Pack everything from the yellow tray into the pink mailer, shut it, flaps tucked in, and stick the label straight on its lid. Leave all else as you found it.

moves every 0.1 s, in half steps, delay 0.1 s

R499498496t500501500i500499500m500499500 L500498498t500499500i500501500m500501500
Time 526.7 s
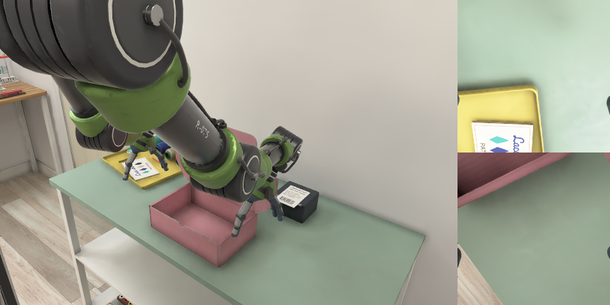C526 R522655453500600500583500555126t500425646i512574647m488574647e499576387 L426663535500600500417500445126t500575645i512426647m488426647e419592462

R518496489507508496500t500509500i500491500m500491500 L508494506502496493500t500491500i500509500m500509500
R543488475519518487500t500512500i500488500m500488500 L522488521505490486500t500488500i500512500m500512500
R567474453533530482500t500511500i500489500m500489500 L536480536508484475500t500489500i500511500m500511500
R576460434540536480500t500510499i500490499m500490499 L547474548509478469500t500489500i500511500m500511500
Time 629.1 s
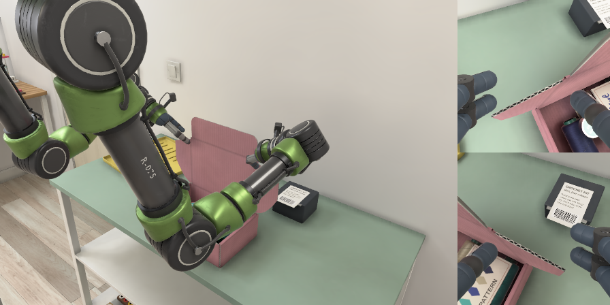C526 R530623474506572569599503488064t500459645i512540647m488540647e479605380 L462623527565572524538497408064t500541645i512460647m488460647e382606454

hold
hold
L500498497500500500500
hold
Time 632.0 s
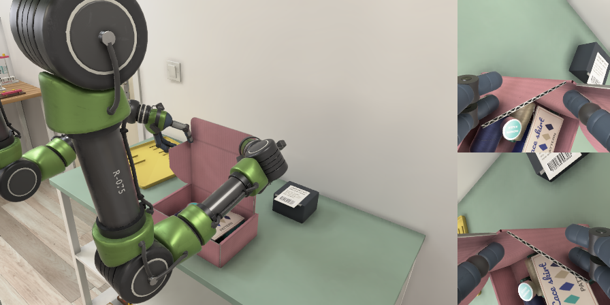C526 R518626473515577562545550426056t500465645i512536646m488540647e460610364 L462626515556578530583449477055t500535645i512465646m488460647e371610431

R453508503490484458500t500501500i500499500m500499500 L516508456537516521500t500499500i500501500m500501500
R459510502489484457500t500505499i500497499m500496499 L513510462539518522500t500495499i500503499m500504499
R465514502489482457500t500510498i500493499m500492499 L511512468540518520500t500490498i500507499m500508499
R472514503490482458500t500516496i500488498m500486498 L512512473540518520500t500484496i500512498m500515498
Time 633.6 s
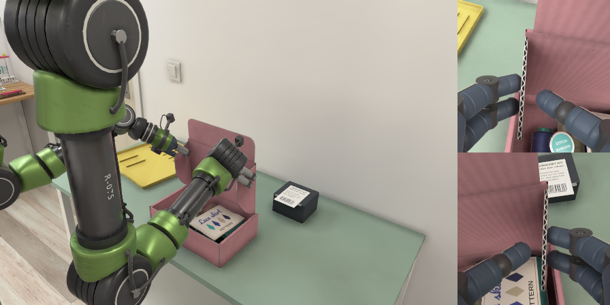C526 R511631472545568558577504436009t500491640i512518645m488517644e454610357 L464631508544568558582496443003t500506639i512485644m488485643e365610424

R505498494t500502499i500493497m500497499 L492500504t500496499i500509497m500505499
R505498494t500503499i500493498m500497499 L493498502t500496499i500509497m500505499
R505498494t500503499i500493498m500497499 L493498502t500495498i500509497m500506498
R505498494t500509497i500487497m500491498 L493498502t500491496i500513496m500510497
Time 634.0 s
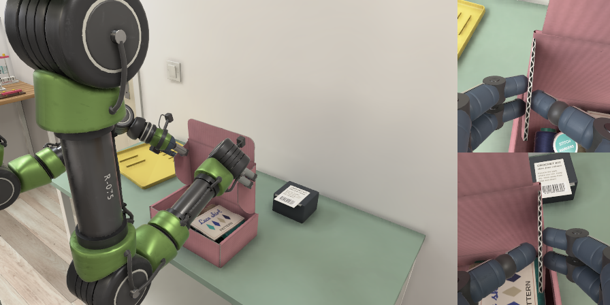C526 R512631471544568558577504436003t500494639i512514643m488514643e454610357 L462631509544568558582496443000t500504639i512488644m488487643e365610424

R505498494m500491498 L492500504
Rt500508498i500488497m500491498 Lt500491496m500511497
Rt500508497i500488496m500491498 L497500500t500490495
R500500500t500509496i500487495m500490497 Li500512496m500512496
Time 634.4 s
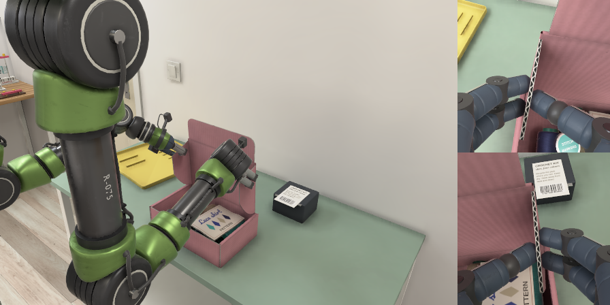C526 R512631470544568558577504436000t500496639i512511644m488512644e454610357 L462631509544568558582496443000t500504640i512490644m488488644e365610424

Rt500510496i500486495m500489497 Lt500489495i500512495
Rm500489496
L500502500m500513495
Rt500511494i500485494m500488495
hold
Rt500512494
R497502500 L500502497
R492504501504500498500 L501504493503500497500
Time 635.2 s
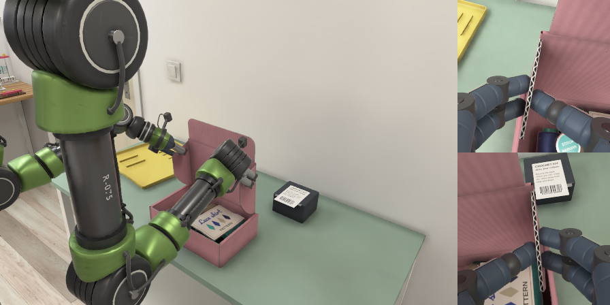C526 R513630470545568558577504436000t500497640i512511645m488512644e454610357 L462631509544568558582496443000t500503640i512490645m488488644e365610424

R486506498508502496500 L500506484506498492500
R478512489516502493500 L494512476511498486500
R472520477523502488500 L486520467519498480500
R466530466532500480500 L475530458529500475500i500514494
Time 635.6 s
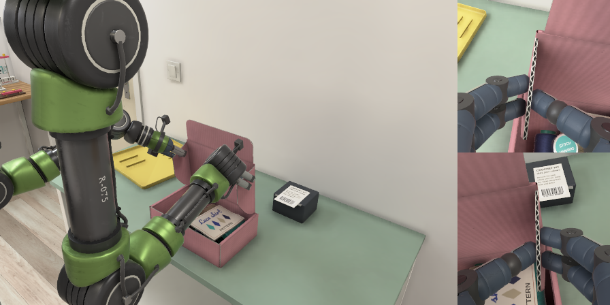C526 R510632469548561563576506436000t500497640i512512646m488512644e450610351 L461632506548561563582494444000t500504640i512489645m488488644e360609419

R464538459537498474500 L469538453536500470500
R465544458540498471500i500483493m500489496 L466544456538502469500
R469548459537498471500 L468548460539502472500
R474552463536500470500 L471552466539500475500
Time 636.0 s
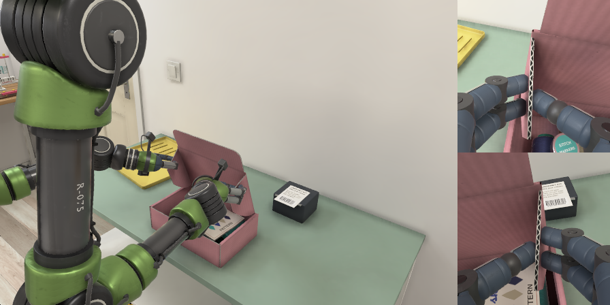C526 R504637462556537574578508438000t500496641i512513646m488511644e442606337 L456637499557537573580492441000t500504640i512489645m488489644e349606409

R478554466533500470500 L473554470539500478500
R481558469531500469500 L474558475539500478500
R486558473531500466500 L475558480539500478500
R489558475531500466500 L478558482539500478500
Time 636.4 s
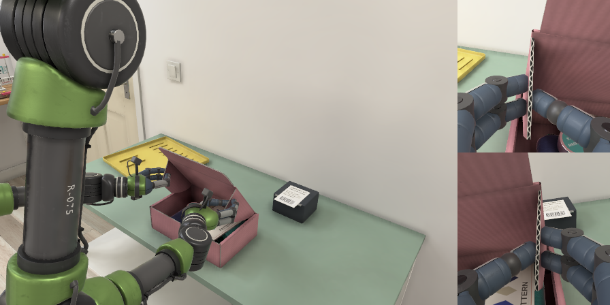C526 R500646456560511579579505439000t500497641i512513646m488511644e440605334 L451646493561511579579495439000t500504640i512489645m488489644e346605407

R493550481527500470500 L482550487535498483500
R496540486521500478500 L485540493528498485500t500488494i500515494
R498522493514500486500 L493524496518498491500
R500510497
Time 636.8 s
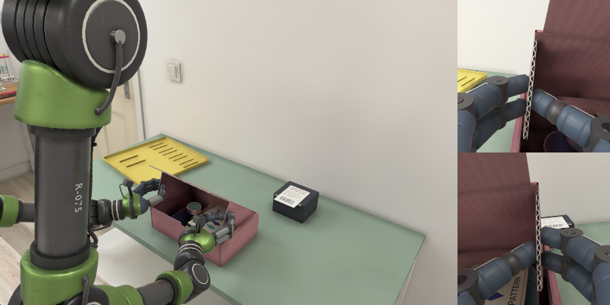C526 R499653453560491579580501440000t500497641i512512646m488511644e443607339 L449653492560491579580498439000t500504640i512490645m488489644e351607411

L500504500
hold
hold
hold
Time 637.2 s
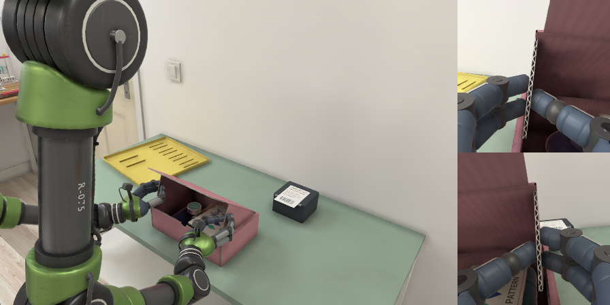C526 R499653453560489579580501440000t500497641i512512646m488511645e443607340 L448653492560490579580499440000t500504641i512489645m488489644e351607411

Lt500491495i500511495m500509496
Lt500497499i500504499m500503499
Lt500501500i500499500m500499500
Lt500502500i500498500m500498500
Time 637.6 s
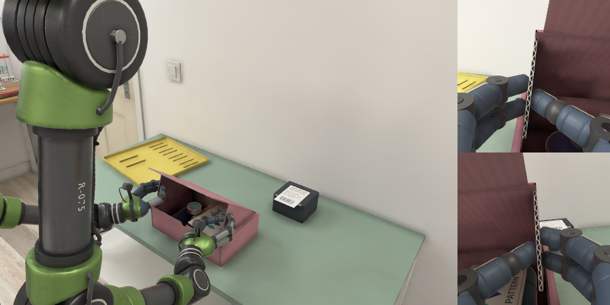C526 R499653453560489579580501440000t500497641i512512646m488511645e443607340 L449653492560490579580499440000t500504641i512488646m488487645e351607412

L498500499t500503500i500497500m500497500
L498500499t500504500i500497500m500497500
hold
Lt500506501i500497500
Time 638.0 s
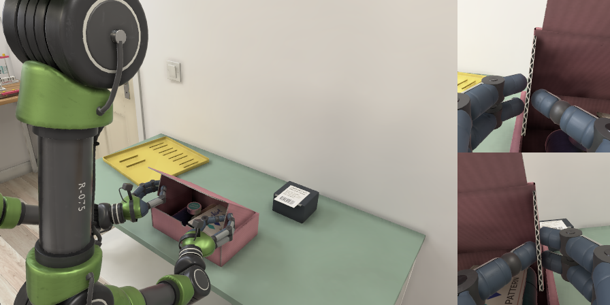C526 R499653453560489579580501440000t500497641i512511646m488511645e443607340 L449653492560490579580499440006t500508641i512485646m488484645e351607411

Lt500508503i500497500m500499501
Lt500509503m500498501
Lt500507503
L497500497t500505502i500499501
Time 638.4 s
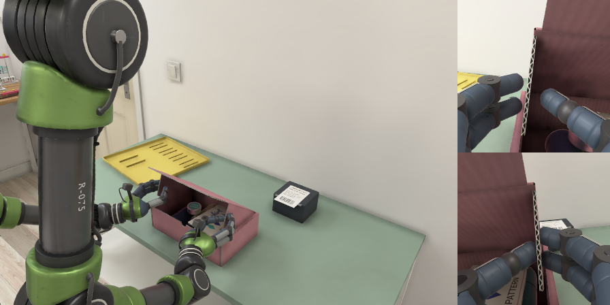C526 R499653453560489579580501440000t500497641i512511646m488511645e443607340 L449653492560490579580499440017t500517644i512482646m488482646e351607411

L494500492m500499501
L476504470t500502501
L459502446t500506501i500495500m500495501
L446486427501506506500t500514500i500487500m500487500
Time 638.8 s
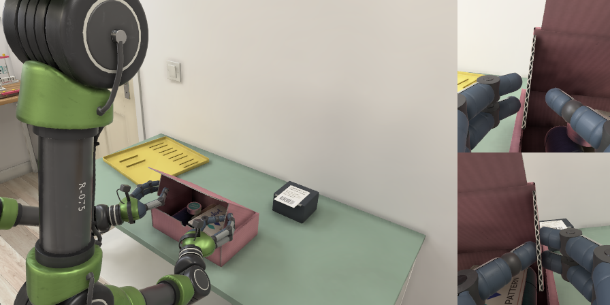C526 R499653453560489579580501440000t500497641i512511646m488511645e443607340 L445654487560490579580499440022t500520645i512481647m488481647e347605409

L448458425501510511500t500521500i500479500m500479500
L466422441502518517500t500522500i500477500m500477500
L485394459502522523500t500516500
L498378475503524528500
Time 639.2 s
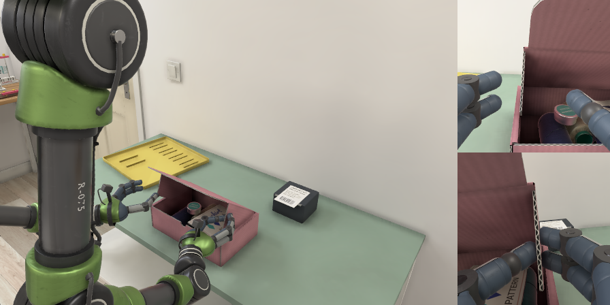C526 R499653453560489579580501440000t500497641i512511646m488512645e443607340 L439643476568495573573506432067t500543646i512458647m488458647e336598396

L504376480502524533500
L521380484501526543500
L541390488502526554500
L563416496502520564500
